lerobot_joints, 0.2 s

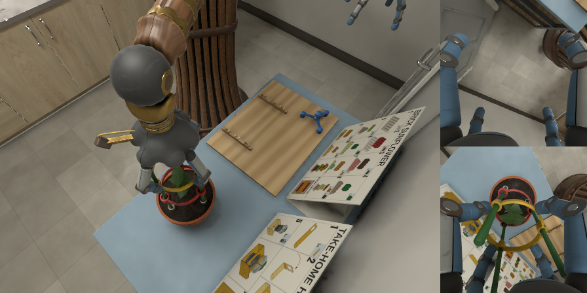R joints -32 103 107 65 71 81 15, 852 -210 332, -1 0 -100, -71 71 1, 109, tips 0 -65 178, 64 0 179, 0 64 179, -65 0 179. L joints -66 -66 104 131 80 -115 123, 331 602 294, 0 -1 -100, 37 -93 1, 195, tips 0 110 179, 110 0 179, 0 -110 179, -110 0 179. Torso joints 400. Base. Camera 1127 -158 859, -50 10 -86, 21 98 0
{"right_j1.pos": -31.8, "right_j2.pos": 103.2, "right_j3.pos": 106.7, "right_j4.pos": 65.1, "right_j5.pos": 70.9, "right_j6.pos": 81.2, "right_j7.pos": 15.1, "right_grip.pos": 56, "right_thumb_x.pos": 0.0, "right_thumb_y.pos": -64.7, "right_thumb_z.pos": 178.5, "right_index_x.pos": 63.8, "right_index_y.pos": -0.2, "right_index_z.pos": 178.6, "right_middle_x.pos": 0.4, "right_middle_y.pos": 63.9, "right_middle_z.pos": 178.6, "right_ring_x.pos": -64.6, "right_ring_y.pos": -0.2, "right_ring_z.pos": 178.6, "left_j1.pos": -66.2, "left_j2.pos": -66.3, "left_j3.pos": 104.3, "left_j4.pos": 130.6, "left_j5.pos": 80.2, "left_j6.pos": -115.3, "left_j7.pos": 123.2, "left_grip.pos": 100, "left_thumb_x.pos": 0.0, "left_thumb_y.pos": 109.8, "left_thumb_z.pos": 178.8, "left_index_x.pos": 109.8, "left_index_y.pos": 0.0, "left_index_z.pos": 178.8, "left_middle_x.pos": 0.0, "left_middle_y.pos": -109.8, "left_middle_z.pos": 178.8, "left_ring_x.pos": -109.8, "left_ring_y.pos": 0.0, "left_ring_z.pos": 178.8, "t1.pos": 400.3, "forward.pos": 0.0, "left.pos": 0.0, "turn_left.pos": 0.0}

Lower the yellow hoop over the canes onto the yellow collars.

{"right_j1.pos": -32.0, "right_j2.pos": 103.0, "right_j3.pos": 106.8, "right_j4.pos": 65.5, "right_j5.pos": 71.1, "right_j6.pos": 80.7, "right_j7.pos": 14.9, "right_grip.pos": 48, "right_thumb_x.pos": 0.0, "right_thumb_y.pos": -53.2, "right_thumb_z.pos": 176.3, "right_index_x.pos": 45.8, "right_index_y.pos": -0.9, "right_index_z.pos": 175.6, "right_middle_x.pos": 0.2, "right_middle_y.pos": 46.5, "right_middle_z.pos": 175.1, "right_ring_x.pos": -46.1, "right_ring_y.pos": -0.1, "right_ring_z.pos": 175.0, "left_j1.pos": -66.2, "left_j2.pos": -66.3, "left_j3.pos": 104.2, "left_j4.pos": 130.6, "left_j5.pos": 80.1, "left_j6.pos": -115.3, "left_j7.pos": 123.1, "left_grip.pos": 100, "left_thumb_x.pos": 0.0, "left_thumb_y.pos": 109.8, "left_thumb_z.pos": 178.8, "left_index_x.pos": 109.9, "left_index_y.pos": 0.0, "left_index_z.pos": 178.8, "left_middle_x.pos": 0.0, "left_middle_y.pos": -109.8, "left_middle_z.pos": 178.8, "left_ring_x.pos": -109.8, "left_ring_y.pos": 0.0, "left_ring_z.pos": 178.8, "t1.pos": 400.4, "forward.pos": -0.1, "left.pos": 0.1, "turn_left.pos": 0.0}
